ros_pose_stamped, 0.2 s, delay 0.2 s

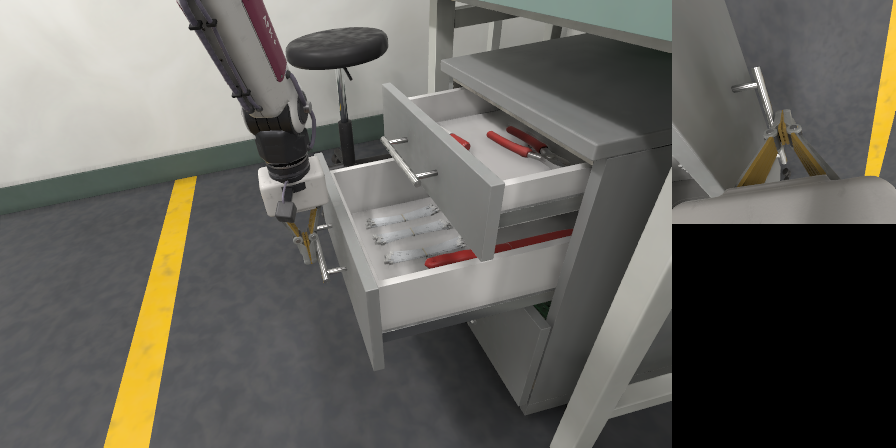R 568 -216 53, 6 -2 -100, 0 100 -2, 0. Camera 18 -207 510, 80 -9 -59, -20 -97 -12
pose: {position: {x: 0.5681, y: -0.2164, z: 0.0534}, orientation: {x: 0.000, y: 0.999, z: -0.010, w: 0.032}}
gripper: {position: 0.0000}

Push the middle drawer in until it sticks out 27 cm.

pose: {position: {x: 0.5691, y: -0.2146, z: 0.0534}, orientation: {x: 0.000, y: 0.999, z: -0.012, w: 0.033}}
